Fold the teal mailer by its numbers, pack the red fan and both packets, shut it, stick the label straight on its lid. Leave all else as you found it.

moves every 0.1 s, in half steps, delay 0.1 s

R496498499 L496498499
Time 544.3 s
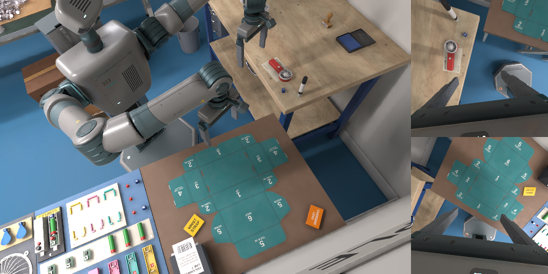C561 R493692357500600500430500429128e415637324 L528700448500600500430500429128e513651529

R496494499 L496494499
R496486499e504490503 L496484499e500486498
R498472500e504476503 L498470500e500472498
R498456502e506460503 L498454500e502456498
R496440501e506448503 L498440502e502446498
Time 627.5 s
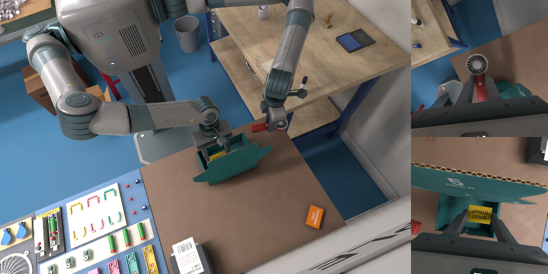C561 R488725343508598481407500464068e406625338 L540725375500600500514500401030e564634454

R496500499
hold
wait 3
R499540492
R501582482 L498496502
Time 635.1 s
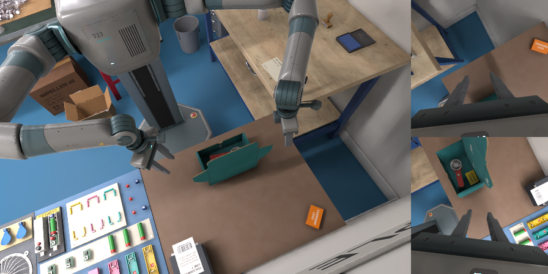C561 R444708333523597498476504403046e349614321 L556723360515599497500497400063e561632442

L559500351497516479505e450512367
L554500348495516481500e442518364
L548506347495520477511e432522364
L536518348494524473500e424536363
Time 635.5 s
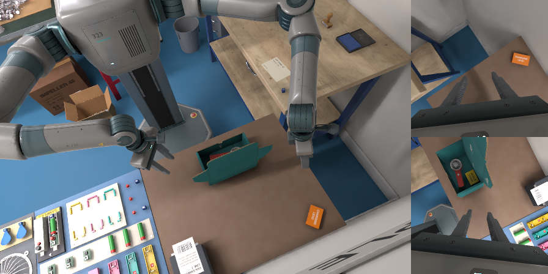C561 R444708333523597498476504403046e349614321 L568723337524597495491497401073e555633423

L522532346493530467512e415544366
L512546346492534460500e406556372
L506552345490536458512e396568373
L501554346491538456500
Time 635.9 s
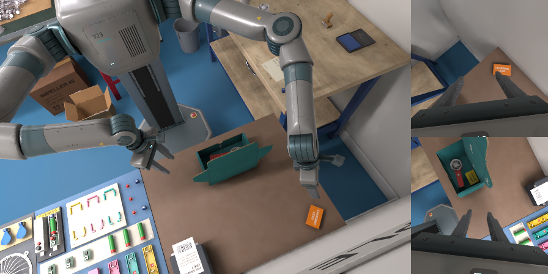C561 R444708333523597498476504403046e349614321 L574727313537592488476497403096e543638403

L497544372492532462500
L493528416
hold
hold
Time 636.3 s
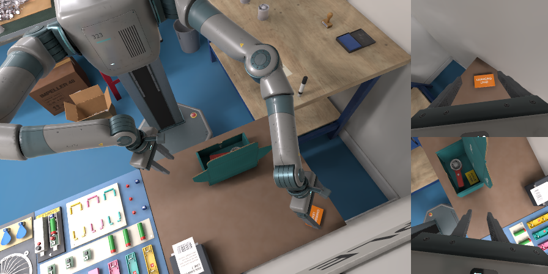C561 R444708333523597498476504403046e349614321 L575735292552582477459500409108e527649388

hold
L496498501
hold
hold
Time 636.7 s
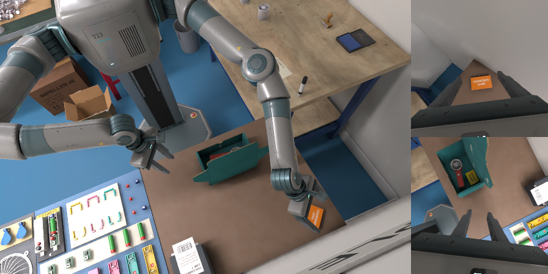C561 R444708333524597498476504403046e349614321 L574736291553581475458500409108e526650387

hold
hold
hold
L496510501503516507500
L496524501506530511497
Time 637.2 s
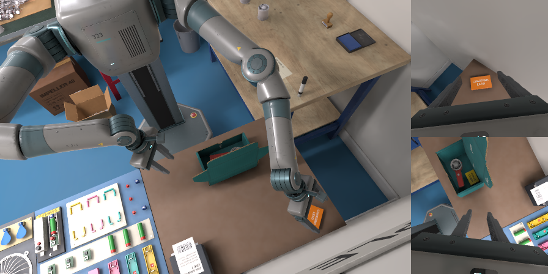C561 R444708333524597498476504403046e349614321 L574736290553581475457500410108e526650387

L498548502508532513500
L498564502506526511497
L497568504
L495556503502508502497
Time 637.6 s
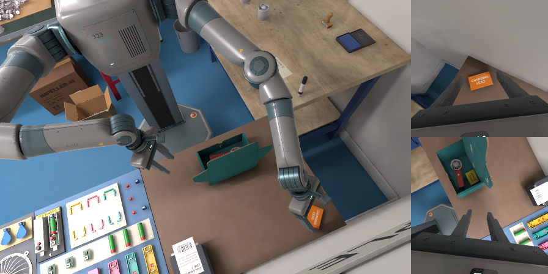C561 R444708333523597498476504403046e349614321 L574744290543585471444500417102e527655388

L495534503
L495514503500500500497
hold
L497496504498500500497
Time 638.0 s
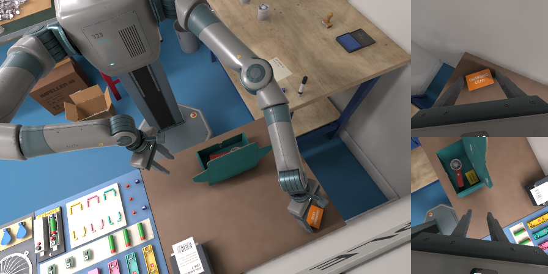C561 R444708333523597498476504403046e349614321 L574750290542586471442500419096e525661387

hold
L497496504500500500497
L497496506500500500500
L497496506500500500497
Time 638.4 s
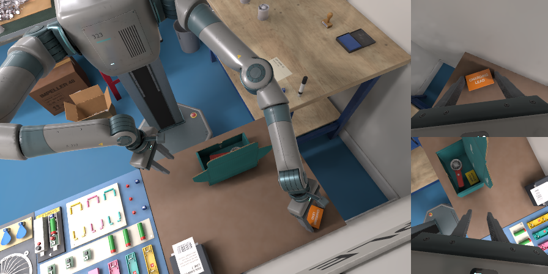C561 R444708333523597498476504403046e349614321 L574750290542586470442500419090e525661388

hold
L497496504500500500497
hold
L495496503500500500497
